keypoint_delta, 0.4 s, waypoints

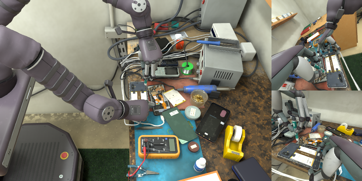R 13 754 522, 4 86 50, 100 -7 4, 41, tips 15 2 134, 15 82 134, 7 35 80, -9 32 70, -22 32 62. L 43 669 620, 0 100 -8, -37 7 93, 3, tips 15 -33 139, 24 -49 140, 7 -54 141, -9 -29 61, -22 -33 54. Camera 1549, 1 78 63, 100 -1 0

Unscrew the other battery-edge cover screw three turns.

R500501500496500500505499500t500501500i500501500m500500500r500500499l500500500 L494501496505499495516500514t501492498i499503499m499506497r500500500l500500500
